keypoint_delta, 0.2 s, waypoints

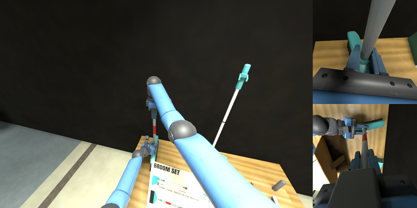R -14 497 595, 0 100 0, 15 0 99, 18. L -11 782 599, 45 47 76, 86 1 -51, 25. Base. Head 0 34. Camera 926, 0 57 82, 100 0 0

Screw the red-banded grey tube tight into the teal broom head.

R500500501497501519504501479 L500500500480501511521501487 B500500500 E501500
